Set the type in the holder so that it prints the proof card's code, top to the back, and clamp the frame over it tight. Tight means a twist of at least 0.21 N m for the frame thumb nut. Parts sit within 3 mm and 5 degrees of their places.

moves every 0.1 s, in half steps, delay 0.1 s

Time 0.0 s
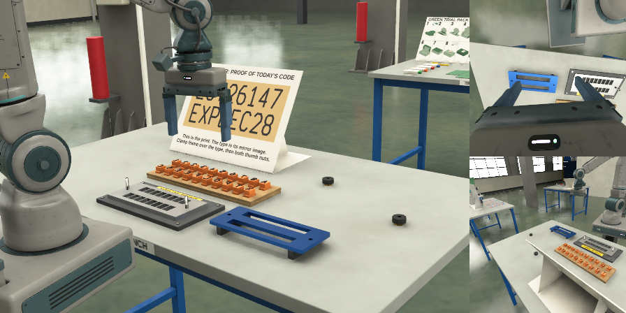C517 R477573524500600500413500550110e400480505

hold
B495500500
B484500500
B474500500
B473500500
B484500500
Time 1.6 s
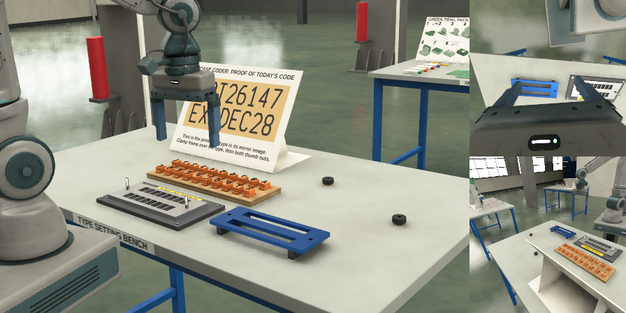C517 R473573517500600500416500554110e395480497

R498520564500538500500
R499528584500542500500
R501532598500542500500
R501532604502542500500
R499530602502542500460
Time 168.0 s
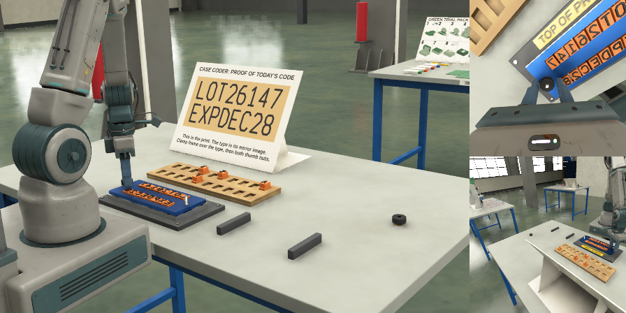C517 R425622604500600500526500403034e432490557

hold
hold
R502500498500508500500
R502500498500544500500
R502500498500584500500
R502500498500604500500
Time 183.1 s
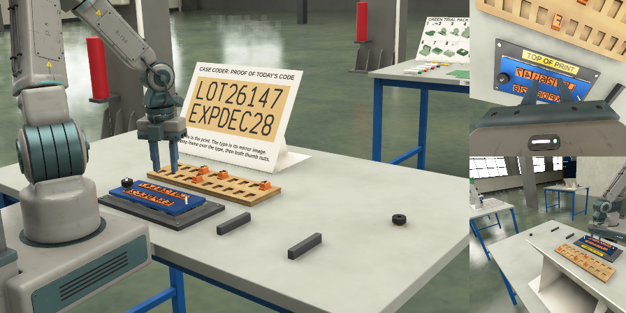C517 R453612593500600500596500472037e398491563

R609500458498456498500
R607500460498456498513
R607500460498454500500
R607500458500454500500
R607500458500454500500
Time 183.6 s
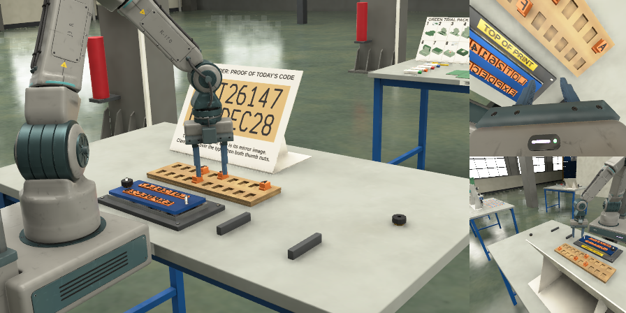C517 R482612583500600500599500514050e420492565

R607500460498454500500
R605500461498454500500
R605500461500456500500
R607500460500456500500
R607500460500454498500
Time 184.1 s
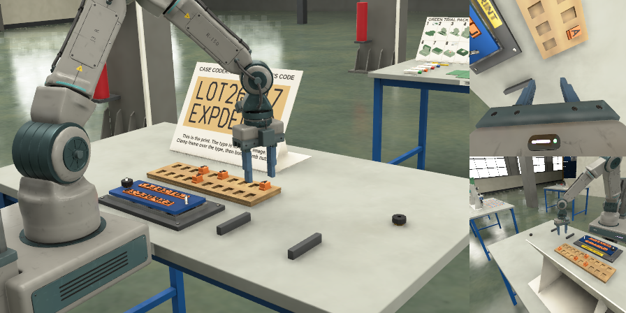C517 R510612572499600500585501553050e441497565

R605502463500454498500
R605500461500454500500
R605500461500454500500
R605500463500456500500e575546480
R605502463500456500500e573552478
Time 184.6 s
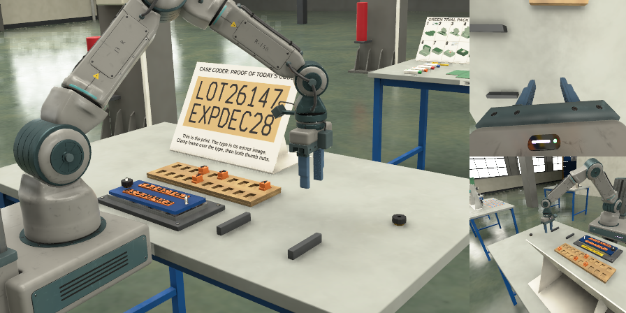C517 R538612562499600500556500583050e462507561

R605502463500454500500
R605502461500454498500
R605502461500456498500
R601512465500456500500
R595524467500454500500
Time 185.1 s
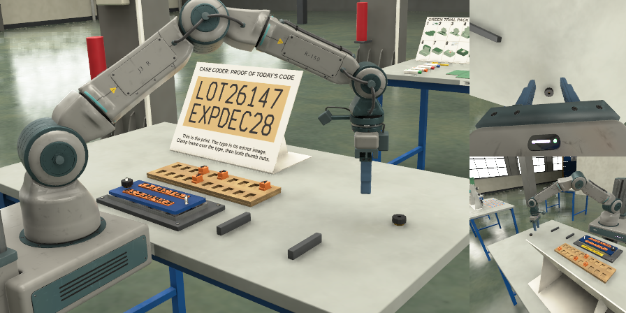C517 R569613550499600500513500599050e486527549

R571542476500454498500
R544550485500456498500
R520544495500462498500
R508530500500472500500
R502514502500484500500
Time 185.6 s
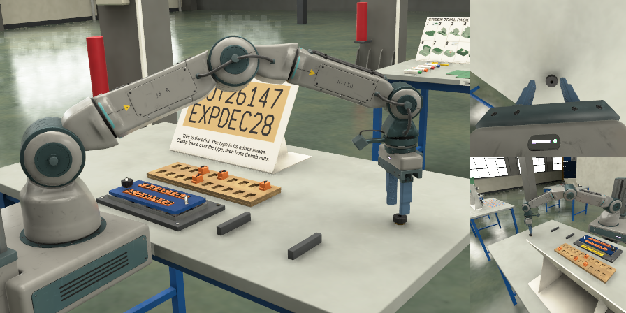C517 R580624546499600500477500597050e496542543

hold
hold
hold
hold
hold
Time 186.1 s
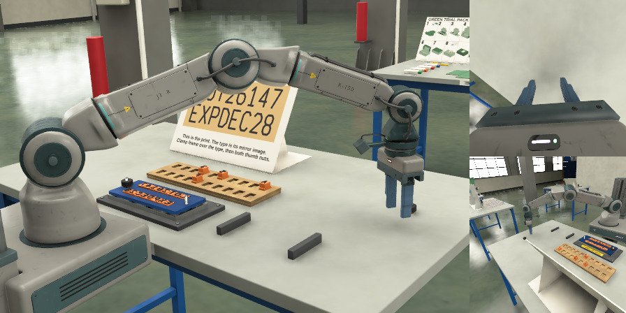C517 R580624546500600500474500597050e496542543

R500494500
R500482500e498482504
R500466498e498464504
R500454500e498452500
R498448500e498450498
R500446500e498450500
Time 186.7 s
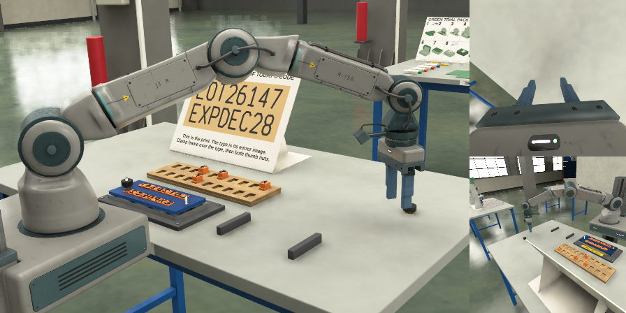C517 R580618546500600500474500597050e496536543

R500450500e498452500
R500460500e500456500
R500474500e502466502
Re500486502
hold
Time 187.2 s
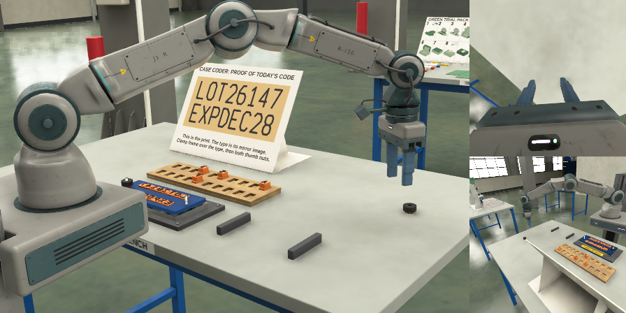C517 R580606546500600500474500597050e496524543

hold
hold
hold
B503500500
B514500500
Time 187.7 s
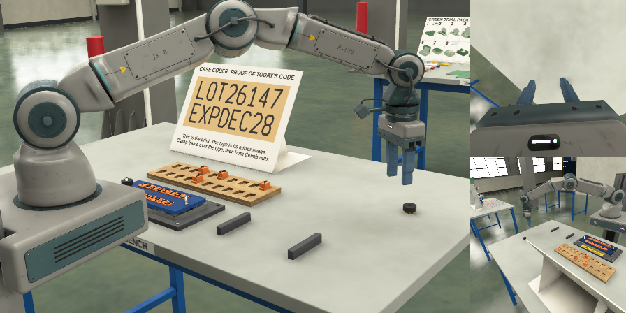C517 R580606546500600500474500597050e496524543

B529500501
B543500506
B549501511
B546501510
B534502508
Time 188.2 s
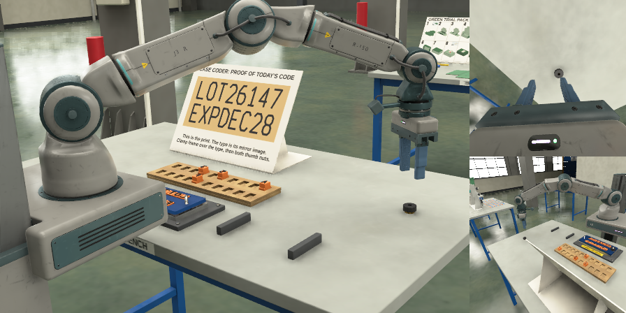C517 R591606557500600500476500597050e506524555

B517501506
hold
hold
hold
hold
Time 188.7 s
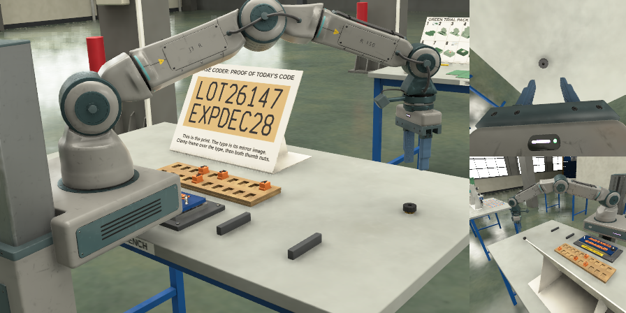C517 R595606567500600500474500597050e511524564

hold
hold
hold
hold
hold
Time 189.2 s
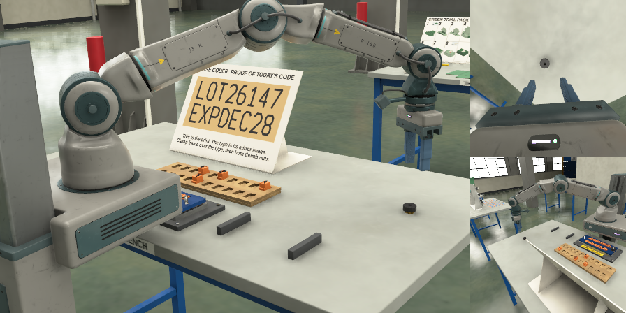C517 R595606566500600500475500597050e511524563

R498508496 B500500500
R494522490
R489542482
R487558476
R487564478
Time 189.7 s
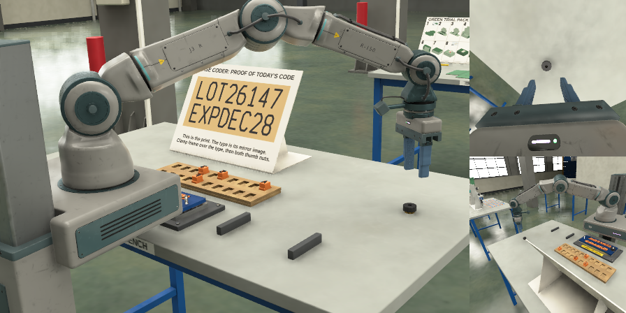C517 R594612564500600500475500597050e512525563

R489560482
R492544488
R496526492
R498510498
hold
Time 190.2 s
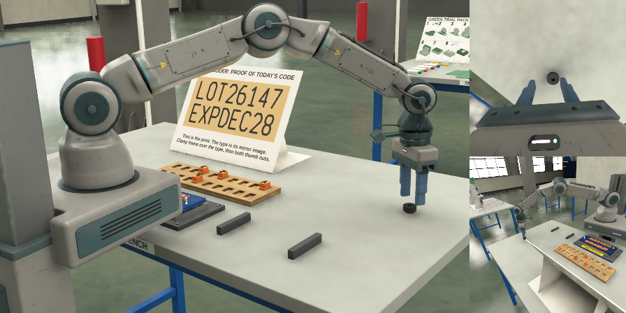C517 R592624560499600500475500597050e513528562

hold
R500500500
hold
hold
R500512512
R499524522
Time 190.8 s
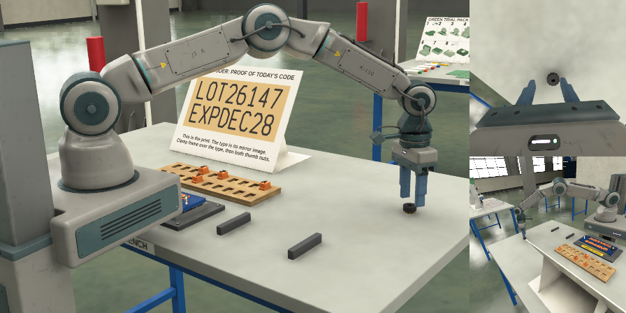C517 R592624561500600500475500597050e513528562

R499528518
R500522506
R500516500
R500510500
R500504500
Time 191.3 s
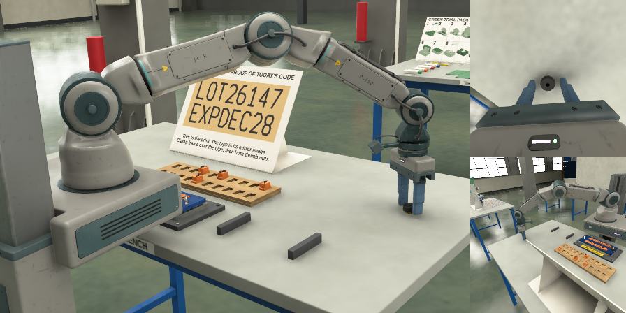C517 R592630564499600500475500597050e514532564

hold
R500500500500500500460
R500500500500500500460
R500498500500500500468
hold
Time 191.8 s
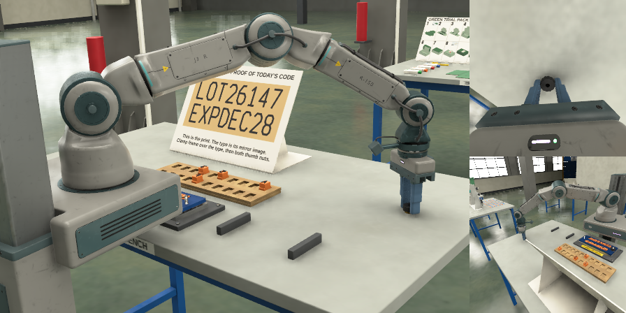C517 R592631564499600500475500597029e514533563

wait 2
R498490500500480500500
R498474500500456500500
R498450500500438500500
R492430502500426500500
R474416509500418500500
